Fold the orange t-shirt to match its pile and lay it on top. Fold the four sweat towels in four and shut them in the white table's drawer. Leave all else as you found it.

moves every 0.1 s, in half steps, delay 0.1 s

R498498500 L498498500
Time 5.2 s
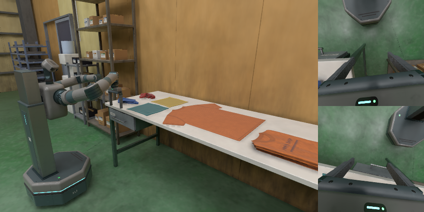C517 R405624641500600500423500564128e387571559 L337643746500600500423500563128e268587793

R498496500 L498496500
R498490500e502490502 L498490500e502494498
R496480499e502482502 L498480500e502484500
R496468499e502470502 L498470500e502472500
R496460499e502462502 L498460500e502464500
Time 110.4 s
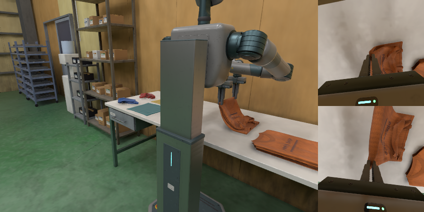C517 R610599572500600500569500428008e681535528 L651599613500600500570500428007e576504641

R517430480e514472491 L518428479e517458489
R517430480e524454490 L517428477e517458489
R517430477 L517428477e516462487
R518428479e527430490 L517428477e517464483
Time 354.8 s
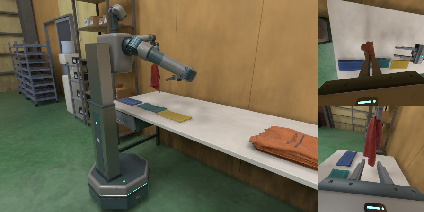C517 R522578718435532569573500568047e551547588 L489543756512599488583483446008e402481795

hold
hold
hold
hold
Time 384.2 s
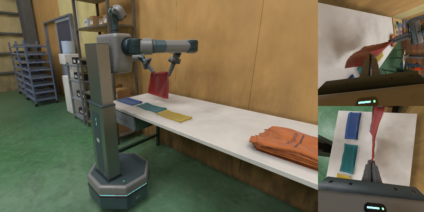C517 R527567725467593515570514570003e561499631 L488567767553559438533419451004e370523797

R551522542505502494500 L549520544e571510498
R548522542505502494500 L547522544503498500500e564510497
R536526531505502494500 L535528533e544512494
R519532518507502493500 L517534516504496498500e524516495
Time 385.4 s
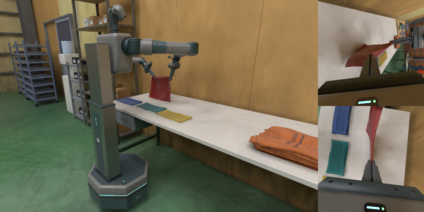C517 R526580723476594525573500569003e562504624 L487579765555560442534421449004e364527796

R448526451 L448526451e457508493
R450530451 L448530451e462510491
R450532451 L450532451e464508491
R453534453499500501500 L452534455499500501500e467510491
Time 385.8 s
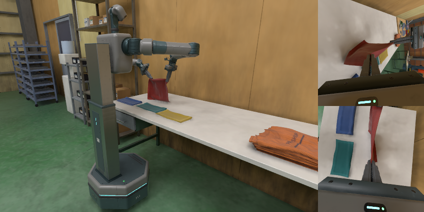C517 R519584716476594525573500569003e563506620 L479583758555560442534421449004e358528795

R453538453497498503500 L455538455e473512491
R455542455495498506500 L453540456497502503500e473512491
R455544457493498507500 L455542457497502503500
R456544459493498507500 L456544456496504504500
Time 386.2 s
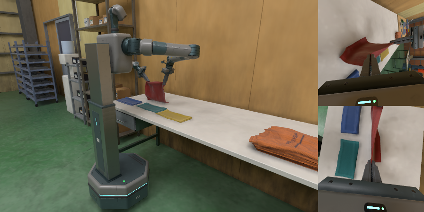C517 R511590708475594523572502569003e563509617 L471590751554560441534420450004e352530793

R456546459492498509500 L456548459496504504500
R459548459492498509500 L459548459496504504500
R465544464492498509500 L464544466496502504500
R472536471493498507500 L472536471496502504500
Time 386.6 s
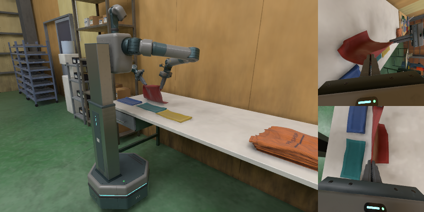C517 R503598702470594518571509569003e562515616 L464598744552560439534420451004e348533791

R484522482 L483522484
R491510492 L493510490
R497502497499500501500
hold
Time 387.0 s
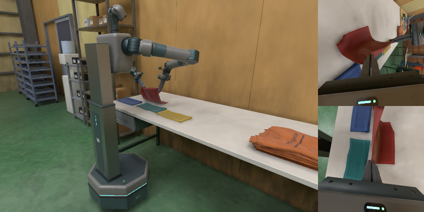C517 R500603698467593515570513570003e562518616 L460603741550559437535420452004e346535790

L499498499
hold
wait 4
R501500499 L499500499
R507504507497496503500e498496520 L503508503500500503500
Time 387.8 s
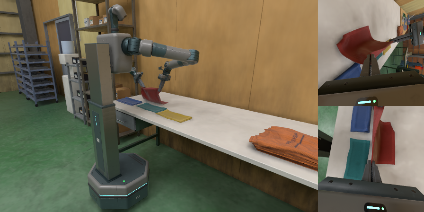C517 R500603698467593515570514570003e562518616 L460603741550560437535420452004e346535790

R516512518493494504500 L507518510499498507500
R524520530487490507500 L513528518499498510500e531508505
R531528537483490509500 L516534526499496513500e536508506
R531532540483488509500 L518538528499496513500e540512504
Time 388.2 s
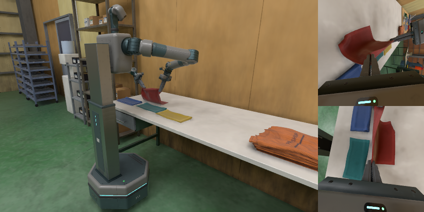C517 R502605701464593511568518571003e561518620 L461606742549561437538420453004e349536790

R531534540485488510500 L518538528500496511500e538516503
R529534536485488513500 L519538526500496511500e538518500
R531536534485490513500 L521538528500496508500e541518500
R529538533485490513500 L521540528500496508500
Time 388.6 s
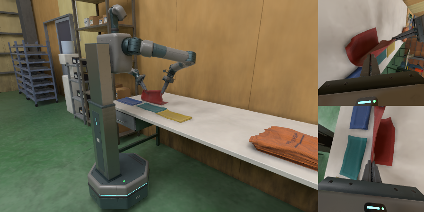C517 R508611708458591499561530573003e558522632 L465613747546563438544423454004e355538791

R529542533485490513500 L522542526500496508500
R525546532485490513500 L521542525500496511500
R525546529483490512500 L519542523500496511500
R522550526485490510500 L516544524502498510500
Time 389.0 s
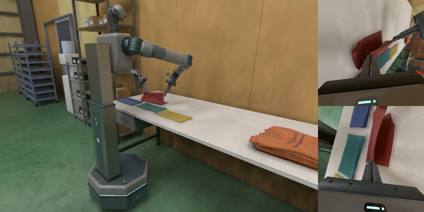C517 R513619714450586487554542573003e553529644 L468620752544565438549425456004e361541791

R523552525485492508500 L516546521502498507500
R519556521485492508500 L515548519502498507500
R518554519485494508500 L515548517503498506500
R512550514487494505500 L512544514503498506500e537520493
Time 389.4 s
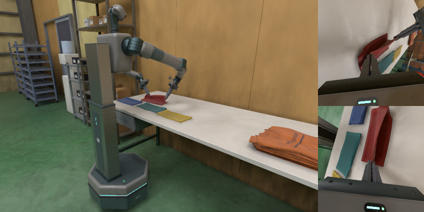C517 R517628719446581477547552571003e543537658 L471628756541567439553427456004e367546789

R507540510492496503500 L509538511e531516493
R504526504494498500500
L501510501
hold
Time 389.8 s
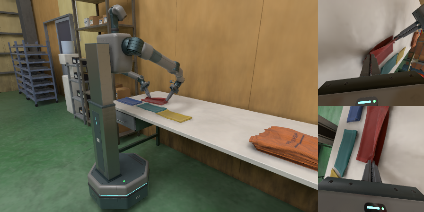C517 R518636722444577470543558569003e529544671 L473635759540569439555429456004e371548788

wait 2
R498496496
hold
R500496497 L501498499
R503496500501500499500 L504498504499500501500
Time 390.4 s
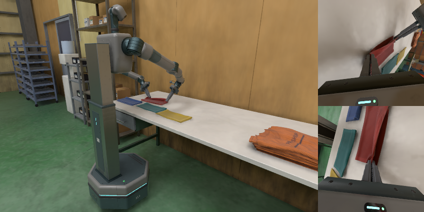C517 R519636722444577470544558569003e529544671 L473635759540569440555429456004e371549788

R503496503503500497500 L509498508497500503500
R506498505504500496500 L509498511
R506498503504500496500 L507498507497502503500
L504498504
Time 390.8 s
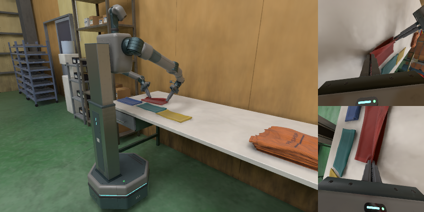C517 R520636723446579471545556569003e529543671 L474635760539568439556429457004e374549788

hold
hold
hold
hold
hold
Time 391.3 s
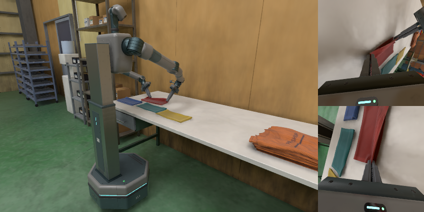C517 R520636723446579472545555570003e530543671 L475635761539568438556429457004e375549788

hold
R497496494
hold
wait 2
R500498494500500500519 L500498497500500500514
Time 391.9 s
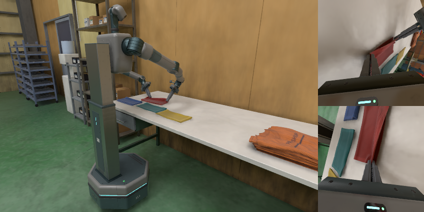C517 R520636723446579472545555570003e530543671 L475635761539568438556429457004e375549788

hold
hold
R498496496
hold
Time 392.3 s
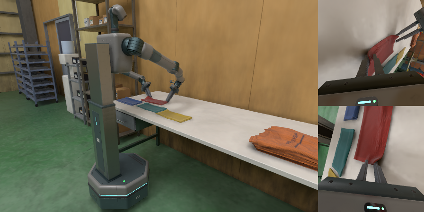C517 R520636723446579472545556570022e530543670 L475636761539568438556429457018e375549788

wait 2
R507488504504502496503 L490490510501498501503
R519478512508504491506 L481480523501496501506
R526464513514506483500 L471466536500492503500
R523454511516508477500 L467456538500488506500
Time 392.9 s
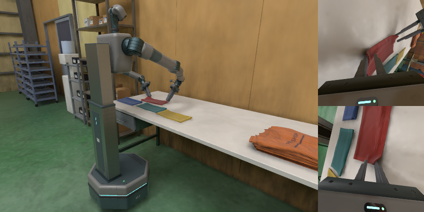C517 R522634725449582474548552571028e532541669 L473634764539569439557429457024e373548788

R517446502519510474500 L466446536502484510500e460454520
R511440497520512473505 L466442531502482513505e462446522
R507438493523512472500 L468438525502478518500
R505438491523512472500 L472438521501476520500
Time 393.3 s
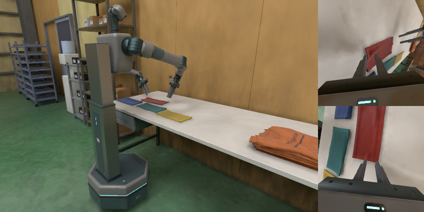C517 R525625726461591486559536572033e545531658 L467625770541571443564433463029e366541791

R501444493522512477500e544438442 L479444513502478518500
R501454493518510481500 L485456508502482516500
R500470494 L490470502502488510500
L494486500500494506500
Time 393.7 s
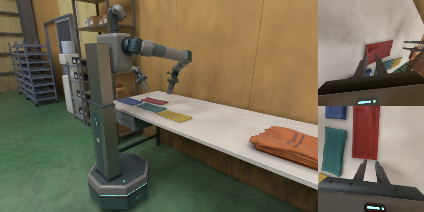C517 R525616725474597500568518572033e553520647 L464616773540576449575441471029e360532794

L499494499
R500498497500500500500 L500498497
hold
hold
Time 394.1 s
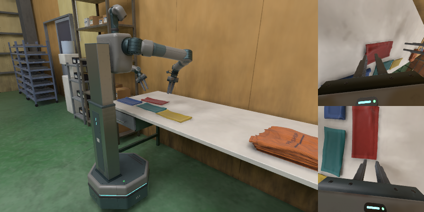C517 R526616725475597501568517571033e554518646 L463616773540577449576442472029e359531794

hold
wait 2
R500500500
hold
hold
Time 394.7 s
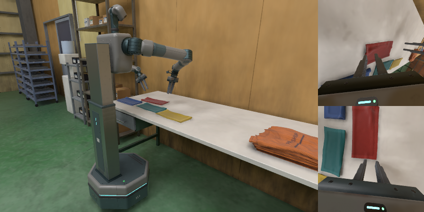C517 R526616725475597501568517571033e554518646 L463616773540576449576442472029e359531794

hold
R493498499499510499503 L497498500500498503500
R484498502497522497506 L494498500503494506503
R475500504496532493500 L490496502504490507500
R468500505494538492500 L487496502506486508500
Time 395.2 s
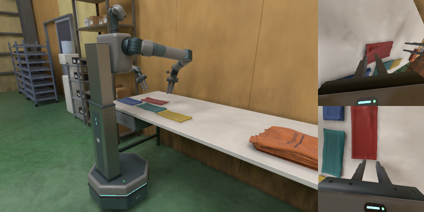C517 R525616725476597501572517568039e554518646 L463616773539577450577443473029e359530795

R465502505494542492500 L486496503506482511500
R463502507493544493505 L486498503507480513500
R462504505493544493500 L486498500507480513500
R463506507493544493503 L487498499509478511500
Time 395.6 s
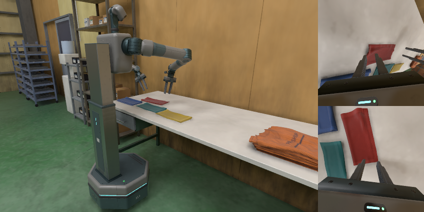C517 R518616727481598503588515545044e553517650 L461616774539582457584449479032e356527795

R462506505494544495500 L486498498509476511500
R461506507494544495500e484498532 L486498498509474511500e493478504
R461508507496544493500 L486498495512472511500
R459508508496544493504 L487498493512472511500
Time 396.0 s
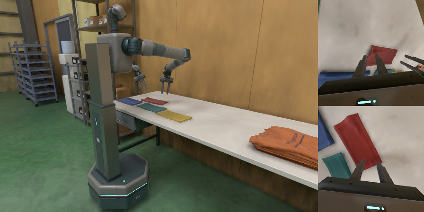C517 R513618728485599503596514524047e551516653 L459616774539586466589455488032e354524795

R459510508496544493500 L487498490512470511500
R459510508496544493500 L488498489512468508500
R456512508494544492500 L490500488512464508500
R456514508494544492505 L488500486513462507500
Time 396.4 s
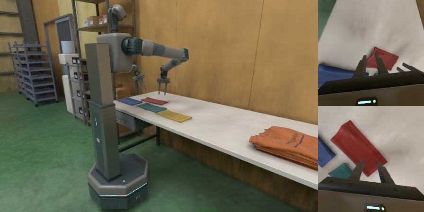C517 R506619730490599503599510498051e548517659 L456616773538590478592461501032e353522796

R455516510494544492500 L488502486514460505500
R456520508496542493500 L488504486514460502500
R458520510497540492500 L488504483516458501500
R461522507498538493500 L488504483516458498500
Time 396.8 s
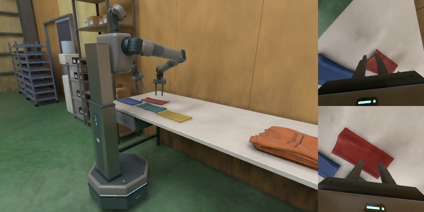C517 R498622732496600501596505472056e543519666 L454616771538592494591463519032e352524795

R465522508498534493500 L485504483515458495500
R468524505498530496503e471518531 L484506482517458494500
R473524505500528497500e475520523 L482508481517458491500
R479524505501524499500 L484508476517458488500
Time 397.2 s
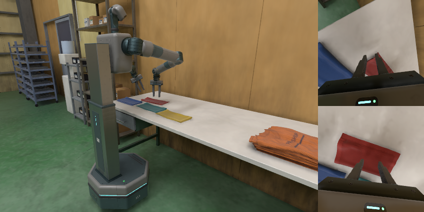C517 R491627734500600500587500451059e537524673 L451618768539591515582458539032e352533792

R482528502500522500500 L484510471517460485500
R484528502500518500500 L483508465516462483500
R489526500500514500500 L486506465516468483500
R494520500500510500500 L486504471512474484500e512554476
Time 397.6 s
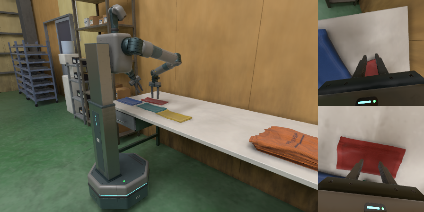C517 R488631735500600500581500441059e535527674 L449620765541586530570449551032e353542789

L492502479510484490500
R497506497
hold
L499500499500498500500
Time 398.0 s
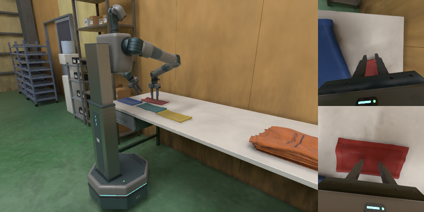C517 R488634735500600500578500437059e534529674 L447620761543581540559441555032e354549786

hold
hold
L500498497
R500504497
R500518497
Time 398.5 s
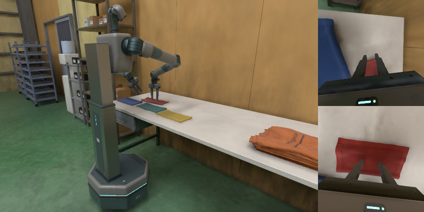C517 R488635735500600500578500437059e534530674 L447621761543581540559441556032e354549786

R500530497
R500532497
R500524497
R500516497501500499497
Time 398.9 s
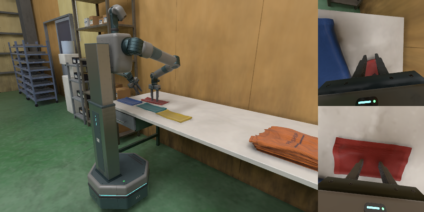C517 R488639735500600500578500437059e532532674 L447620761543581540559441556032e354549786

hold
R500508497
R500504497
hold
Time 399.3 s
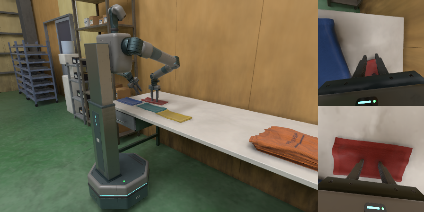C517 R488639735501600500578500437056e532533674 L447620761543581540559441556032e354549786

hold
R501504496500500500503
R501504496500500500494
R501502496
